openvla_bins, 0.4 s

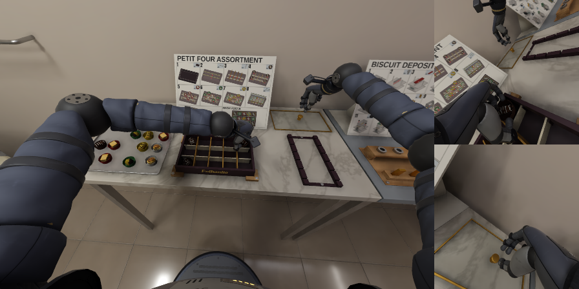R 404 -169 703, 0 67 75, 7 -74 66, 14, tips 15 32 124, 24 62 125, 7 61 125, -10 40 66, -21 39 59. L 105 -7 618, 10 57 81, -62 67 -40, 24, tips 17 -20 106, 17 -74 107, 6 -45 64, -10 -42 57, -22 -42 52. Base. Head 2 48. Camera 485, 0 -67 -74

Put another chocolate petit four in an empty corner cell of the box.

128 128 128 128 128 128 37 128 128 128 128 128 128 128 128 128 128 128 128 128 128 128 128 128 128 128 128 128 70 127 132 128 127 124 129 128 128 128 128 128 128 128 128 128 128 128 128 128 128
